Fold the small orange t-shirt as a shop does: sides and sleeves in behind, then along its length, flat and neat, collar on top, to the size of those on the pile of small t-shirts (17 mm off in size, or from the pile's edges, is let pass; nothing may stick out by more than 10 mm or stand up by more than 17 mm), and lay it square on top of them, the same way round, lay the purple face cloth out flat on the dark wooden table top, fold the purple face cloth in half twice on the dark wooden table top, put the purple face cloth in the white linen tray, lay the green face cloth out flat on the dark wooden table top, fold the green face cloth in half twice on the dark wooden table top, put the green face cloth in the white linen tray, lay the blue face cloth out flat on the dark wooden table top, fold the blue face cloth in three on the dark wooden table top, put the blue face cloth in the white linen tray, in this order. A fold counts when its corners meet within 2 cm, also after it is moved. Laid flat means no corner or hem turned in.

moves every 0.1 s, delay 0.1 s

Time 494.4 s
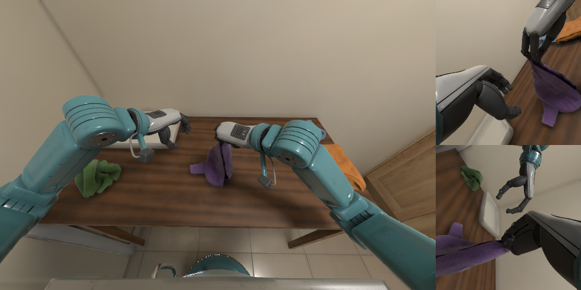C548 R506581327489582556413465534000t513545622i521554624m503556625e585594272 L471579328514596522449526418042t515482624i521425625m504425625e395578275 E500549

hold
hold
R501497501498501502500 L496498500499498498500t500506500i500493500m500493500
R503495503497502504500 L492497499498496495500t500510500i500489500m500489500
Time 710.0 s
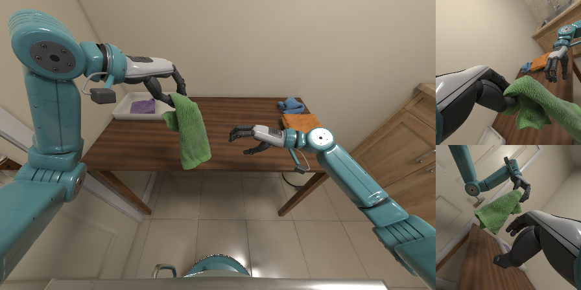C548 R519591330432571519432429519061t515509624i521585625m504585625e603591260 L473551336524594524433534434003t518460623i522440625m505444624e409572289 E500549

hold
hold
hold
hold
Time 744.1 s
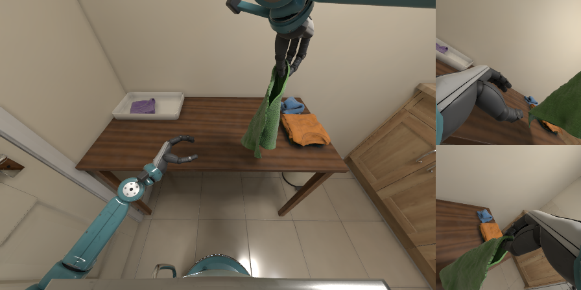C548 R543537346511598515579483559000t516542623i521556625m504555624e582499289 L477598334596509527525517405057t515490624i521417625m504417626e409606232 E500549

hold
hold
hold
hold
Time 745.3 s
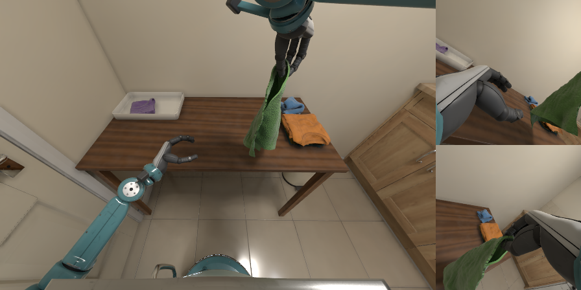C548 R543537346511598515579483559000t516542623i521556625m504555624e582499289 L477598334596509527525517405057t515490624i521417625m504417626e409606232 E500549

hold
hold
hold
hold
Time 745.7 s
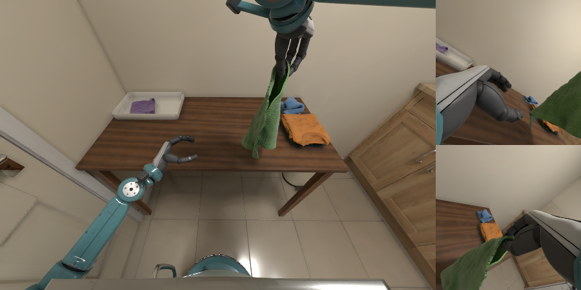C548 R543537346511598515579483559000t516542623i521556625m504555624e582499289 L477598334596509527525517405057t515490624i521417625m504417626e409606232 E500549

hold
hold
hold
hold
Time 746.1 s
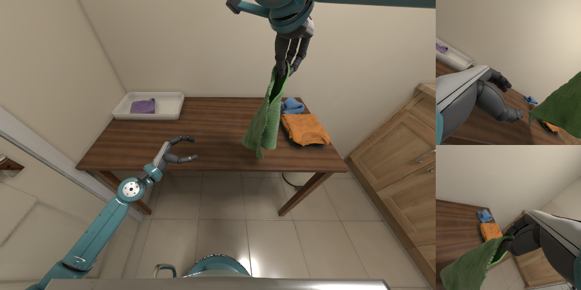C548 R543537346511598515579483559000t516542623i521556625m504555624e582499289 L477598334596509527525517405057t515490624i521417625m504417626e409606232 E500549

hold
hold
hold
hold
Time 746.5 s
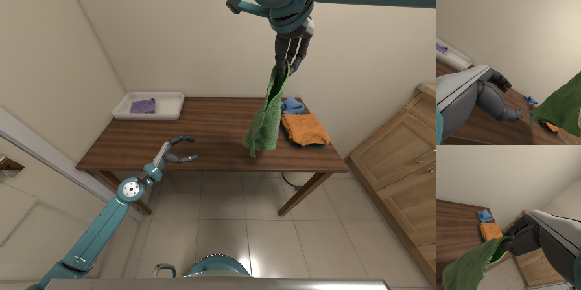C548 R543537346511598515579483559000t516542623i521556625m504555624e582499289 L477598334596509527525517405057t515490624i521417625m504417626e409606232 E500549

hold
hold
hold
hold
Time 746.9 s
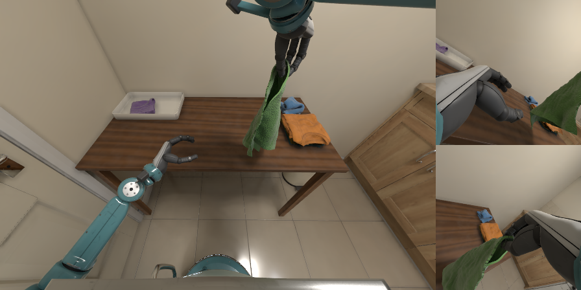C548 R543537346511598515579483559000t516542623i521556625m504555624e582499289 L477598334596509527525517405057t515490624i521417625m504417626e409606232 E500549

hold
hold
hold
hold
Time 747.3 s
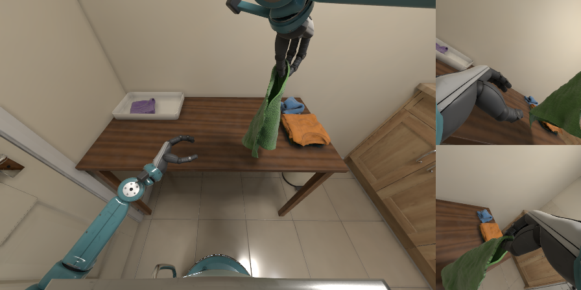C548 R543537346511598515579483559000t516542623i521556625m504555624e582499289 L477598334596509527525517405057t515490624i521417625m504417626e409606232 E500549

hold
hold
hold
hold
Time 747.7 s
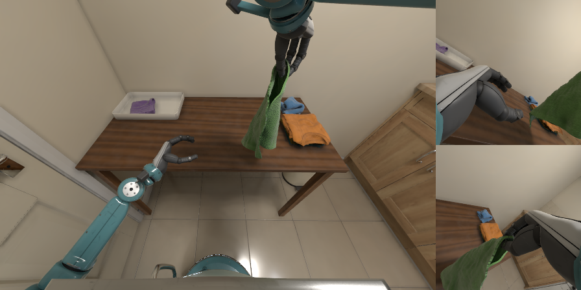C548 R543537346511598515579483559000t516542623i521556625m504555624e582499289 L477598334596509527525517405057t515490624i521417625m504417626e409606232 E500549

Le496498502
Le481490509
Le468482516
Le470482516
hold
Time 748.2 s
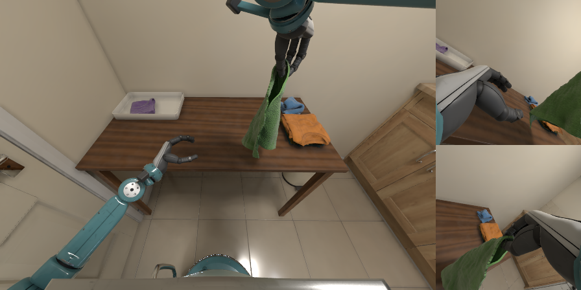C548 R543537346511598515579483559000t516542623i521556625m504555624e582499289 L477598334596509527525518405057t515490624i521417625m504417626e399601237 E500549

Le491494506
hold
hold
hold
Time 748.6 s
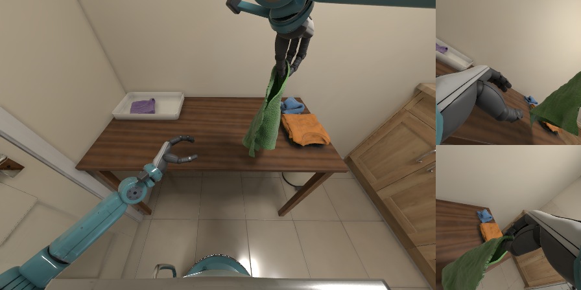C548 R543537346511598515579483559000t516542623i521556625m504555624e582499289 L478598334596509527525518405057t515490624i521417625m504417626e397599239 E500549

hold
hold
hold
hold
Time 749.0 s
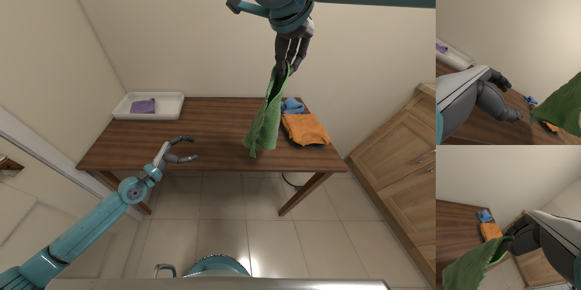C548 R543537346511598515579483559000t516542623i521556625m504555624e582499289 L477598334596509526525518405057t515490624i521417625m504417626e397599239 E500549

hold
Le497498502
hold
hold
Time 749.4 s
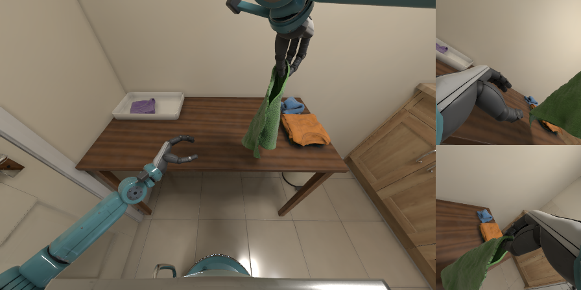C548 R543537346511598515579483559000t516542623i521556625m504555624e582499289 L477598334596509526525518405057t515490624i521417625m504417626e397599239 E500549

Le497498502
Le497498502
Le497498502
Le497497502
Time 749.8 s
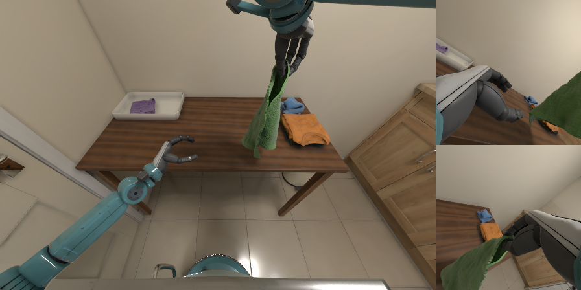C548 R543537346511598515579483559000t516542623i521556625m504555624e582499289 L477598334596509526525518405057t515490624i521417625m504417626e397599239 E500549

R500500501 L501500500500499500500e497499502
R498500503500501500500 L503499500500497500500e500500501
R496500505500502500500e491495499 L506498499499495499500e505504498
R494501507500503500500e487493500 L509496500498491499500e511509495
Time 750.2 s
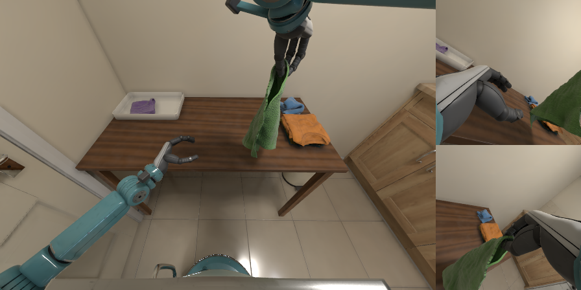C548 R542537347511598514579483559000t516542623i521556625m504555624e582498290 L478599334596510527525517405057t515490624i521417625m504417626e397599239 E500549

R493499509500503500500e485493500 L511492500498488498500
R492500510500504500500e483496502 L512491501498485497500
R492500510500504500500e482497502 L512492501499487498500
R492500510501504500500e482497502 L512496500498490499500
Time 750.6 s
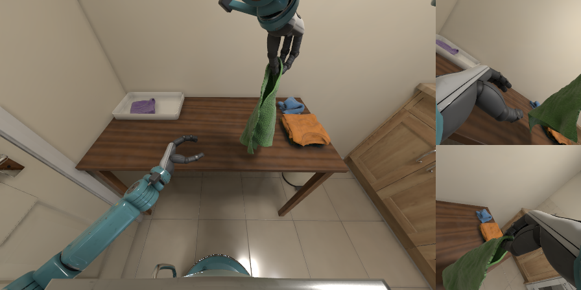C548 R539537351512598513582483554000t516542623i521556625m504555624e573496290 L483596334590509542541513410057t515490624i521417625m504417626e405605236 E500549

R492500510501504500500e483498502 L512497499498491499500
R492499510501504500500 L513496499497491499500
R493500510500504500500 L513496499497490499500
R493500511500504500500 L512496500498490499500
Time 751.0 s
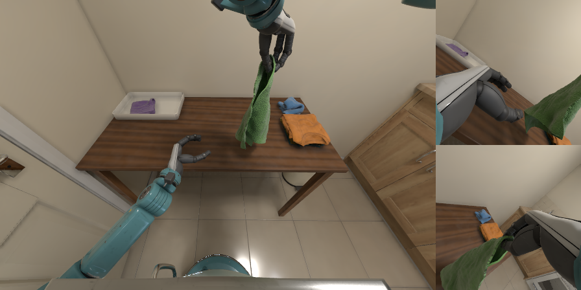C548 R536537355512598513585482549000t516542623i521556625m504555624e566496292 L488595334584509554553509416057t515490624i521417625m504417626e417609233 E500549

R492500511500503500500 L512497500498490499500
R492500510500503500500 L512496499498490499500e528506497
R492500510501504500500 L512496499497491500500e522504502
R492500510501504500500 L513496500497491499500e520503505
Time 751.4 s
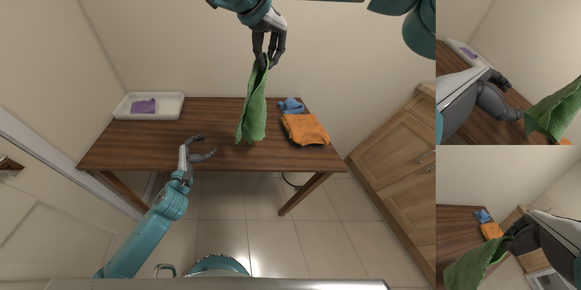C548 R533537359513598512588483545000t516542623i521556625m504555624e561498293 L492593334577510563563506423057t515490624i521417625m504417626e427612231 E500549

R492500511500504500500 L513497500498490499500e521502506
R492500510500504500500e479512505 L513496500498490499500e520501507
R492500510500504500500e478514504 L512496500498491499500e519501509
R492500510500504500500e476514503 L512496500497491499500e518500511
